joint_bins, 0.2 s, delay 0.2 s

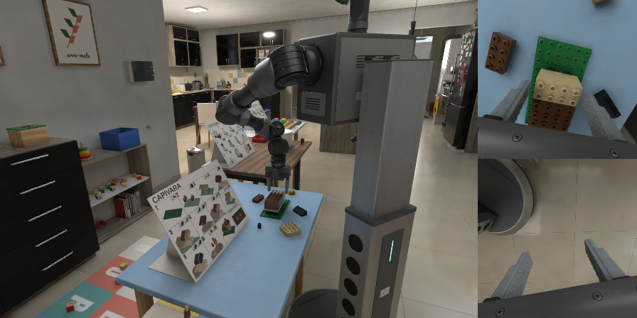R joints 65 66 -121 130 -50 -39 -89, 240 -380 142, 0 0 -100, 78 -63 0, 74. L joints 66 13 -119 105 -62 -32 -48, 334 114 83, 0 0 -100, -76 -65 0, 74. Torso joints 888. Base. Camera -670 796 619, 86 -41 -30, -44 -90 -3

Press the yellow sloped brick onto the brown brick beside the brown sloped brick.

128 128 128 128 128 128 128 172 125 113 136 102 124 138 144 172 128 128 128 128
